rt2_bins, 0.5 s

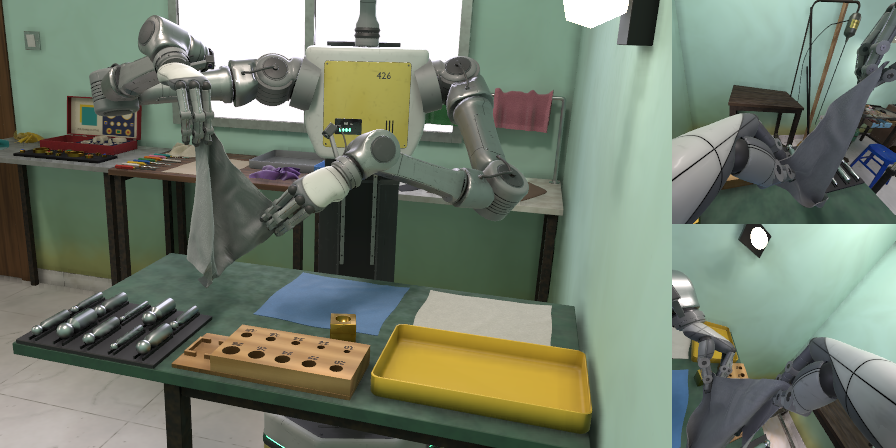R 627 -327 1124, 27 15 -95, 85 43 30, 0, tips 17 43 135, 26 55 136, 6 51 135, -11 51 132. L 636 -204 978, -19 -71 -68, -95 32 -6, 0, tips 17 -44 136, 25 -54 136, 6 -53 136, -11 -51 132. Base. Camera 1780 -116 1303, -96 3 -28, 2 100 2

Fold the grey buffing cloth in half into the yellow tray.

0 133 132 115 128 128 81 255 128 128 128 128 128 128 128 128 128 128 128 128 148 156 148 174 96 144 255 128 128 128 128 128 128 128 128 128 128 128 128 128 128 128
